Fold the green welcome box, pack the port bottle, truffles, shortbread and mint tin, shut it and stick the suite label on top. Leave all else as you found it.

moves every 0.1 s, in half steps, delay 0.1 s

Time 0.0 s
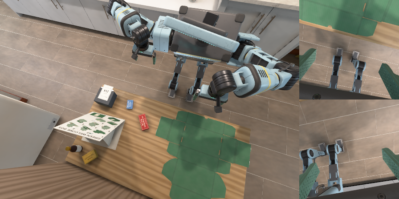C570 R479685382500600499405500531110e440641448 L560675307501600500405501530110e632641322

hold
B500502500
B502506499
B503511499
B505516498
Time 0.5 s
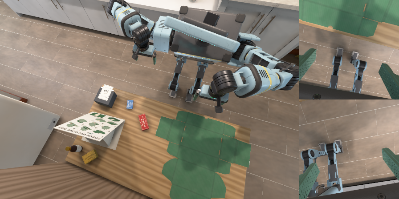C570 R479685382500600499405501531110e441641447 L560674307501600500405501530110e633641321

B506522498
B507526498
B508530497
B509532496
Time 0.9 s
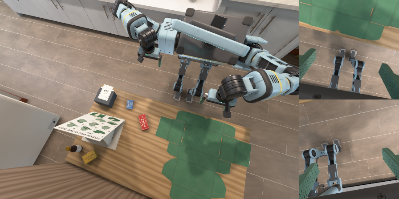C570 R488685376500600499405501531110e448641443 L569675301501600500405501531110e640640316

B510534496
B510535497
B510536497
B510535497
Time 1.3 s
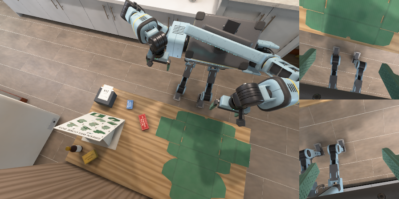C570 R501685368500600499405501532110e461641436 L581675292501600500405501532110e651641307

B510533496
B509530497
B507527497
B506523498
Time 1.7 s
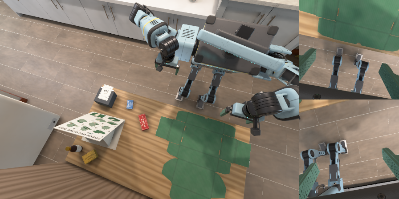C570 R513685360500600499406500533110e474641428 L592675284501600500405501533110e663641297

B505519498
B504513499
B502508499
hold
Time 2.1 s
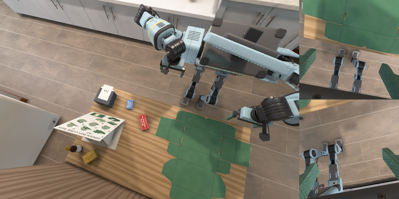C570 R519684356500600499406500534110e482641424 L598675279501600500406501533110e670641292

hold
hold
hold
hold
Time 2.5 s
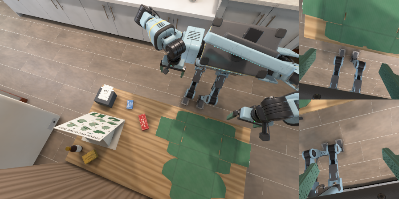C570 R519685357500600499406501534110e482641424 L597675280501600500406501533110e670641292

hold
hold
hold
R500492500e506488506 L500492500e496516488
R502478501e514464512 L501476503e488528475
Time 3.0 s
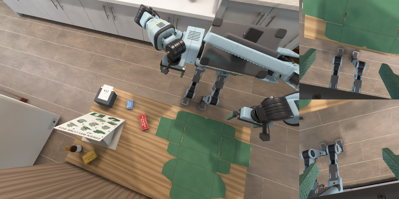C570 R519684357500600499406501534110e482641424 L598674279501600500406501533110e670641292

R502462501e519446515 L502460501e482524473
R500452500e520438513 L500452500e479514481
R500452500e518442512 L500454500e482496491
R498460499e515448510 L498460499e491478499
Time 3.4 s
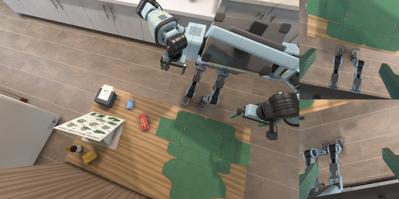C570 R519677357500600499406500534110e486631427 L598666280501600499406501533110e666645287

R498472499e508454506 L498474499e499472502
Re503470502 L499492497e502484501
hold
R500502500
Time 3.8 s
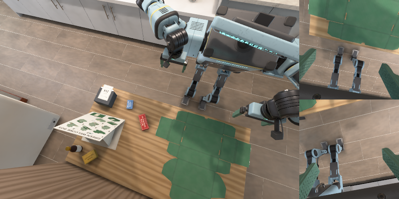C570 R519671357500600499406500534110e488621428 L598661279501600500406501533110e665640287

R500500500
hold
hold
R499500497
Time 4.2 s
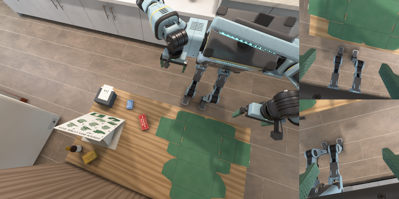C570 R519671357500600499406501534110e488621428 L598661279501600500406501533110e665641287

R497500493497498501500
R493500488492498502500
R491500482487496501500e499506509
R485502476484494502500e501504510
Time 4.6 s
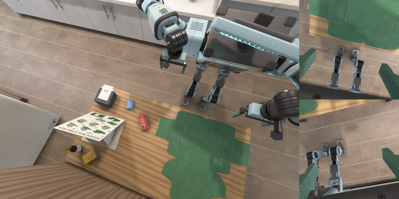C570 R518671355500600495406501533110e488622428 L598661279501600500406501533110e665641287

R482500469482494502500e499506512
R480498462478492504500e497510512
R476496457474490507500e496512514
R473492453470488509500e494512516
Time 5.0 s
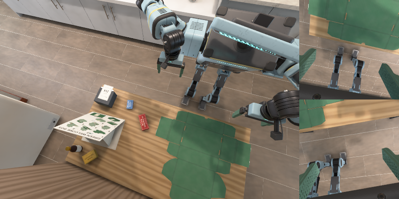C570 R514671349498598483404503528110e488623430 L598661279501600500406501533110e665641287

R471488450466484511500e494514516
R468484447463482512500e493518517
R464480442461482515500e493520517
R462474441461480519500e494520516
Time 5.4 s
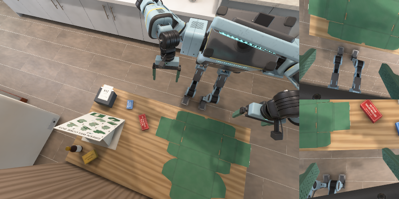C570 R507668336493589456401500515110e486626433 L598661279501600500406501533110e665641287

R464466442458476523500e493522517
R466458443456474526500e492524519
R468452447454474529500e492526519
R471448450453472534500e491528518
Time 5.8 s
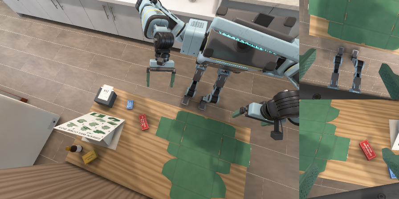C570 R500661325490573432401486501110e485631436 L598661279501600500406501533110e665641287

R478442454452470540500e490530515
R485438461453468545500e490532515
R494436469453468548500e491532513
R506436477452466550500e491534511
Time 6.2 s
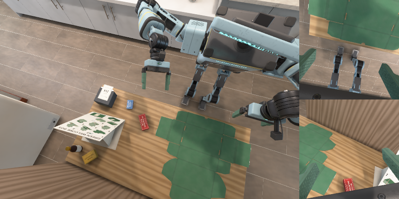C570 R494647315492537407414451488110e483637440 L598661279501600500406501533110e665641287

R517438485452466554500e489536509
R528442494451466559500e487538508
R538450504452466562500
R549458513451464563500
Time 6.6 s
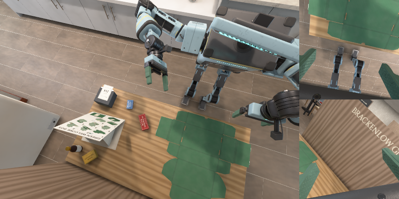C570 R499634312509502400447416494110e481644442 L598661279501600500406501533110e665641287

R558466522448464567500
R565476529446464570500
R570488535445464572500
R572502541442466572500e480552479
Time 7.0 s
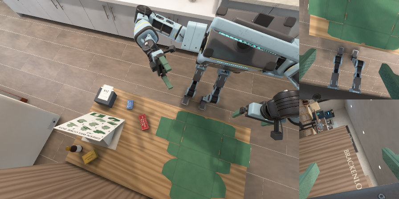C570 R510628316536480409489402517110e478653441 L598661279501600500406501533110e665641287

R570516542441468571500e479554469
R570526539441468571500e480546462
R569538537439468570500e476544453
R565548532438466567500
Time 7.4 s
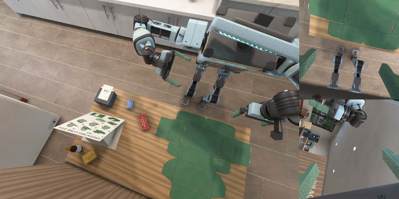C570 R527632326573476436533431564110e473664436 L598661279501600500406501533110e665641287

R560558526438466567500
R554568519438466567500e486524435 Le502500501
R549574516441464567500e487514433
R542580513444462566500e491506431
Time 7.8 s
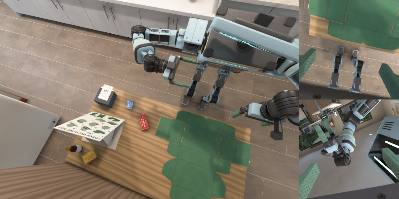C570 R540645331594497465535487593110e470671423 L598661279501600500406501533110e665641287

R530584506446462563500e494502433
R519584501449460562500e497494433
R509582497453460563500e500484435
R498576492459460562500e502478439
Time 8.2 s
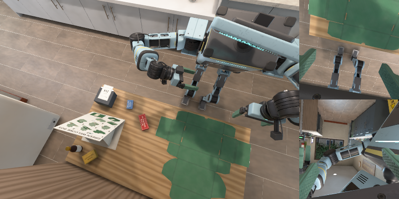C570 R546662332594529485505531595110e468671408 L598661279501600500406501533110e665641287

R489570488463460559500e506476437
R479564484468462558500e507474447
R471554483473464554500e507472450
R465544481477464552500e512468457
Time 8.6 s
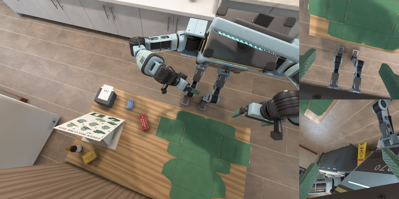C570 R543679329571571498454548575110e469666395 L598661279501600499406501533110e665641287

R461538479480466552500e512466460
R460526478482470548500e514464464
R458518479487474544500e514468468
R458510479491476539500e513470473
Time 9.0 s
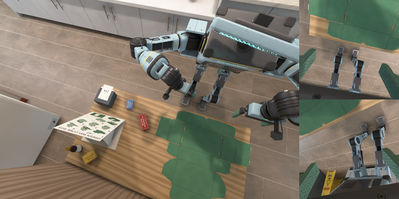C570 R534686325540592501423533554110e471659386 L598661279501600500406501533110e665641287

R462504482493478536500e514470476
R465502484494482534500e511472483
R468498486496486528500
R473494489496488524500
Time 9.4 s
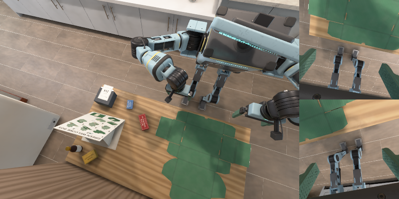C570 R526687321514599501409512540110e474653381 L598661279501600500406501533110e665641287

R479496491497490519500
R486496493498494513500
R491496496499496509500
R496498499499498504500
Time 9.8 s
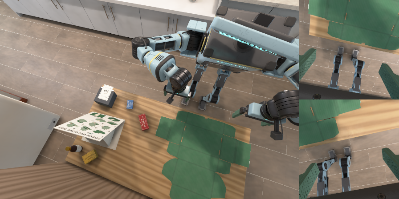C570 R522686319502600500406502534110e476651379 L598661279501600500406501533110e665641287

hold
hold
R506542487500500500460e501508491 L524544497500500500460e548500501
R512584474500500500460e502524479 L549588492500500500460e585502502
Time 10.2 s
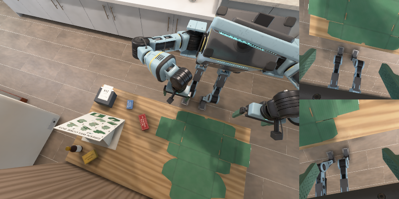C570 R522687319500600499406500533108e476650378 L598662279501600499406501533109e665641287

R517600471502500501460e503536473 L564606487502500501460e593524497
R517598471500500500460e504536472 L561604488502500501460e577546493
R514600471498500499460e506538473 L558606488500500500460e571556494
R512590474500500500460e506536473 L557604490500500500460e568556499
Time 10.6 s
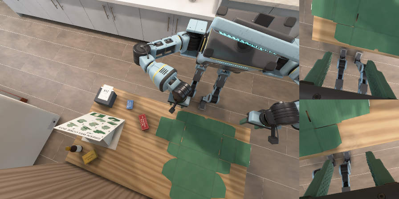C570 R525706313500600501406499533057e477657373 L610682277501600500406501533059e683646286

R508556484500500500460 L559604491502500501460e569556505
R503518495498500499472 L560602489502500501470
R500500500 L560602489
L554596491
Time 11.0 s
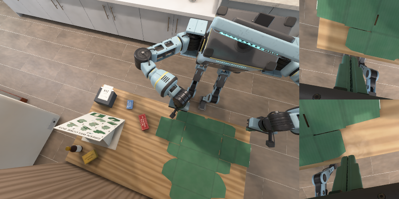C570 R526719310500600500406500533000e478662369 L624708274500600500406500533000e698658287

L532558495
L511520498
hold
hold
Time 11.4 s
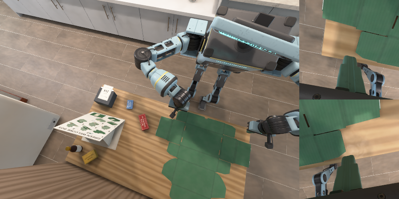C570 R526719310500600500406500533000e477662369 L630718273500600500406500533000e705665289

R498528496 L497528498
R497558493 L494558494499500502500
R496570492 L493570493e493526496
R494568494 L493568493e489522495
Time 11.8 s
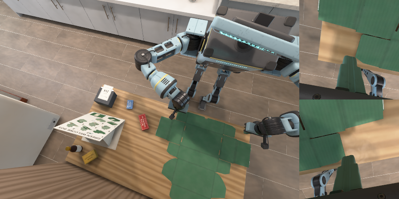C570 R526727309500600500406500533000e477665369 L629727272500600500406500533000e704668288

R494566494500502500500 L493566493
R496562492 L494562494
R498546496 L498546496
R498526499 L498526499
